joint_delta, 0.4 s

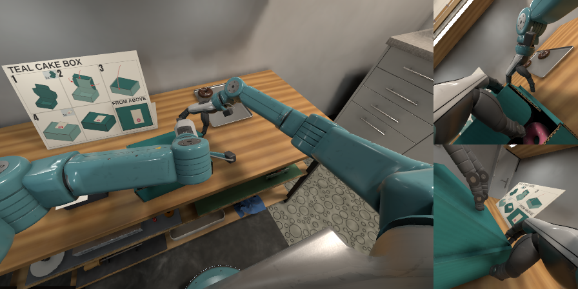R joints 63 25 -48 58 97 -60 -36, 608 -110 66, -16 40 -90, 64 74 21, 62, tips 15 8 124, 22 86 125, 4 85 125. L joints 82 3 -94 105 15 -99 94, 496 -71 134, 35 1 -94, -94 7 -35, 82, tips 16 0 125, 21 -97 125, 4 -96 125. Torso joints 266. Base. Camera 155 -28 535, 59 -24 -77, -37 -93 0

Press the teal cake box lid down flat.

R500499500497502498496498t500500500i500496501 L483503509480545524493488t499500500i500501501m500500500 B500500500
